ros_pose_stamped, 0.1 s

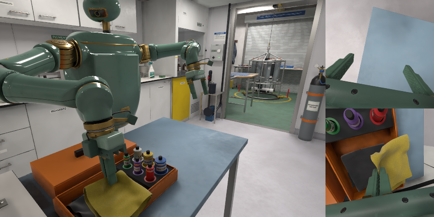R 516 -371 94, 16 -1 -99, 99 -2 16, 3. L 466 220 199, 34 0 -94, -1 -100 0, 110. Base. Camera 853 -594 391, -58 76 -29, 79 61 0
right_pose: {position: {x: 0.5160, y: -0.3706, z: 0.0937}, orientation: {x: 0.711, y: 0.698, z: 0.057, w: 0.060}}
right_gripper: {position: 0.0033}
left_pose: {position: {x: 0.4657, y: 0.2195, z: 0.1994}, orientation: {x: -0.985, y: 0.007, z: -0.172, w: 0.000}}
left_gripper: {position: 0.1100}
base: {forward: 0.0000, left: 0.0000, turn_left: 0.000}

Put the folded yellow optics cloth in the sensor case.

right_pose: {position: {x: 0.4855, y: -0.3698, z: 0.0723}, orientation: {x: 0.711, y: 0.698, z: 0.058, w: 0.058}}
right_gripper: {position: 0.0000}
left_pose: {position: {x: 0.4657, y: 0.2196, z: 0.1995}, orientation: {x: -0.985, y: 0.007, z: -0.172, w: 0.001}}
base: {forward: -0.0001, left: 0.0000, turn_left: 0.000}
